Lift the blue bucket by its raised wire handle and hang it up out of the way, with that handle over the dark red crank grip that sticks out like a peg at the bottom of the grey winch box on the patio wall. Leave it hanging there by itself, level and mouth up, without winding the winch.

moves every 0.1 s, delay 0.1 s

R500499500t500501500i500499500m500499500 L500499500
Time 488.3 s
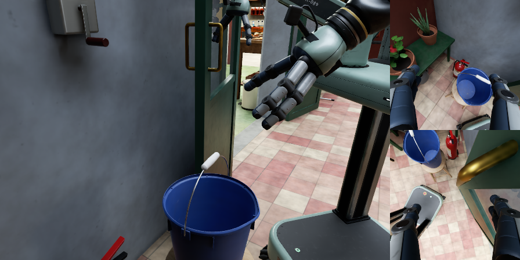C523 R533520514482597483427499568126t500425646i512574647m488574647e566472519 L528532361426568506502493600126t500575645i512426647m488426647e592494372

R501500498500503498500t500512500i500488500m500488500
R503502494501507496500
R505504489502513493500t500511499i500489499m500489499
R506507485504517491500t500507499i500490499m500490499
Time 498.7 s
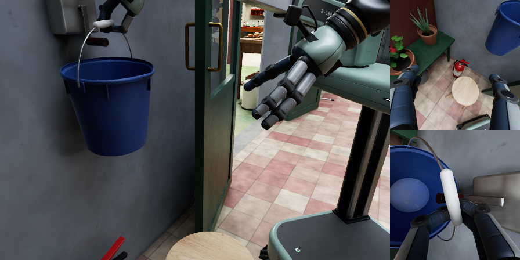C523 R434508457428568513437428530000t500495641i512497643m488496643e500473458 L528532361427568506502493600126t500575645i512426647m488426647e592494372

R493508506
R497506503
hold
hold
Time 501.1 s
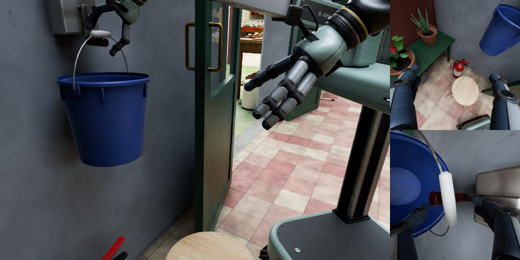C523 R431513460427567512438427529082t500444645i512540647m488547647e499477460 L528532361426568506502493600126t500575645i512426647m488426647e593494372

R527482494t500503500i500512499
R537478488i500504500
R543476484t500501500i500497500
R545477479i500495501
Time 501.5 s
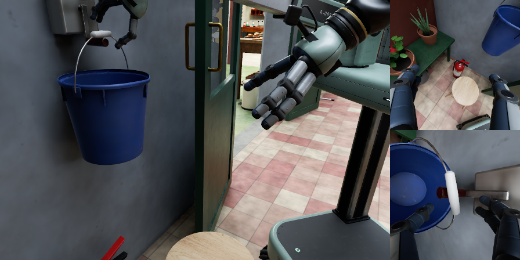C523 R441508457427567512438427530083t500451645i512553646m488547647e510472457 L528532361427568506502493600126t500575645i512426647m488426647e592494372

R543480479
R534485481
R524490486
R513494492i500499500
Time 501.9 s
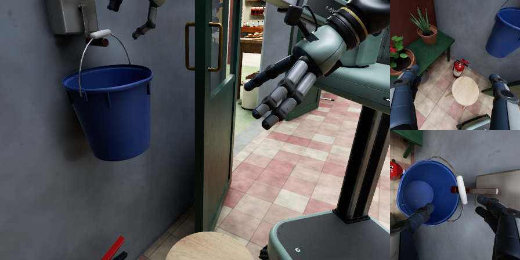C523 R455501450427567512438427530080t500451645i512549647m488547647e522467452 L528532361426568506502493600126t500575645i512426647m488426647e592494372

hold
hold
hold
hold
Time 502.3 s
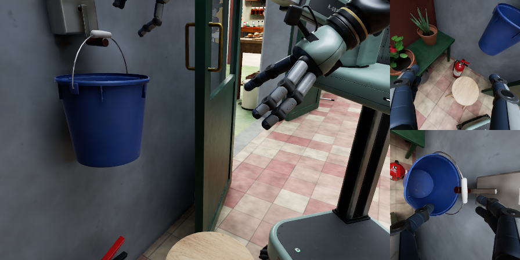C523 R457500449427567512438427530080t500451645i512548647m488547647e523467451 L528532361427568506502493600126t500575645i512426647m488426647e592494372

hold
hold
hold
hold
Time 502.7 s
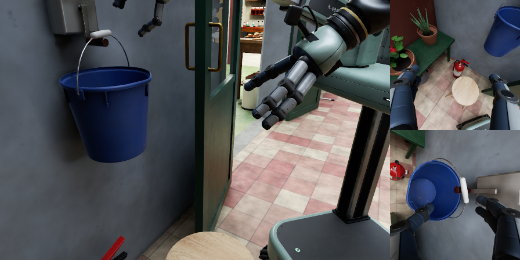C523 R457500449427567512438427530080t500451645i512548647m488547647e523467451 L528532361426568506502493600126t500575645i512426647m488426647e592494372

hold
hold
hold
hold
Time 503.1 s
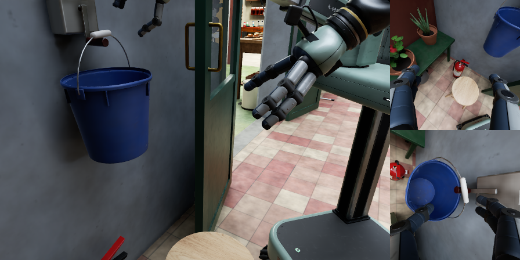C523 R457500449427567512438427530080t500451645i512548647m488547647e523467451 L528532361427568506502493600126t500575645i512426647m488426647e592494372

hold
hold
hold
hold
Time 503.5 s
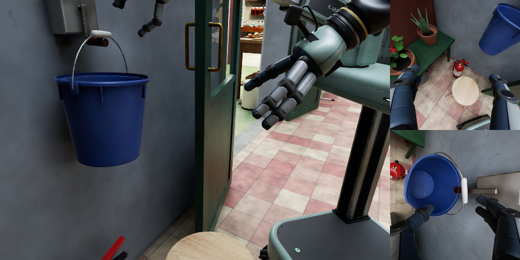C523 R457500449427567512438427530080t500451645i512548647m488547647e523467451 L528532361427568506502493600126t500575645i512426647m488426647e592494372

hold
hold
hold
hold
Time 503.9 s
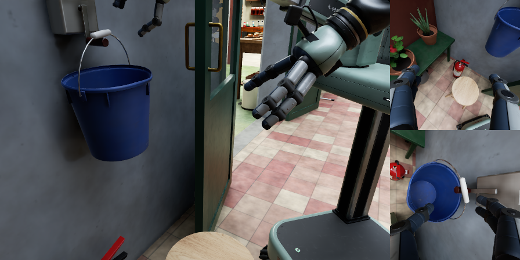C523 R457500449427567512438427530080t500451645i512548647m488547647e523467451 L528532361427568506502493600126t500575645i512426647m488426647e592494372

hold
hold
hold
hold
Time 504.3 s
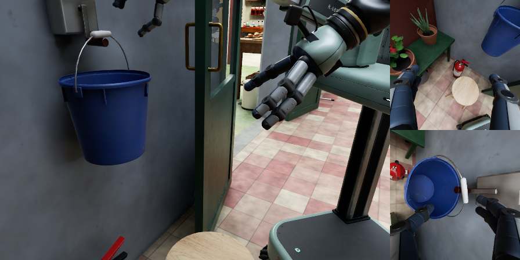C523 R457500449427567512438427530080t500451645i512548647m488547647e523467451 L528532361427568506502493600126t500575645i512426647m488426647e592494372

hold
hold
hold
hold
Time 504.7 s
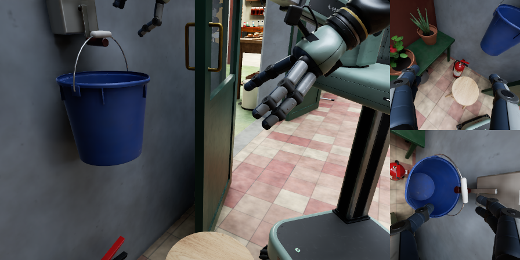C523 R457500449427567512438427530080t500451645i512548647m488547647e523467451 L528532361427568506502493600126t500575645i512426647m488426647e592494372

hold
hold
hold
hold
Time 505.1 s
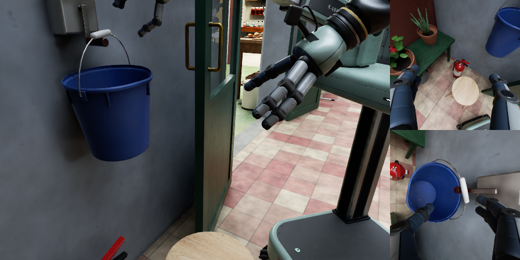C523 R457500449427567512438427530080t500451645i512548647m488547647e523467451 L528532361426568506502493600126t500575645i512426647m488426647e592494372

hold
hold
hold
hold
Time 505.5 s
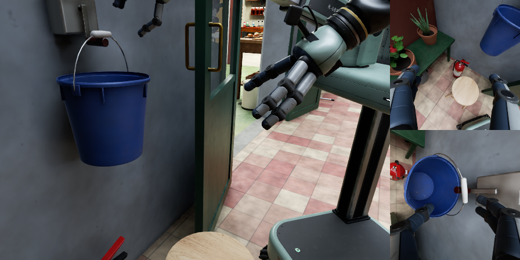C523 R457500449427567512438427530080t500451645i512548647m488547647e523467451 L528532361427568506502493600126t500575645i512426647m488426647e592494372

hold
hold
hold
hold
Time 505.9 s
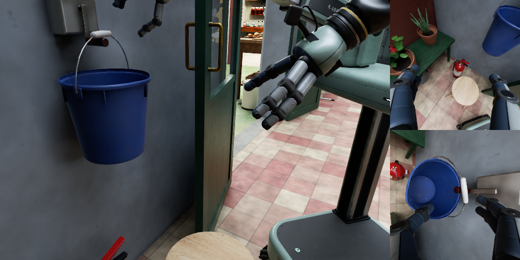C523 R457500449427567512438427530080t500451645i512548647m488547647e523467451 L528532361427568506502493600126t500575645i512426647m488426647e592494372

hold
hold
hold
hold
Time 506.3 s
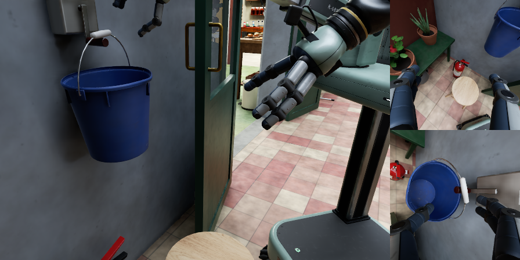C523 R457500449427567512438427530080t500451645i512548647m488547647e523467451 L528532361427568506502493600126t500575645i512426647m488426647e592494372

hold
hold
hold
hold
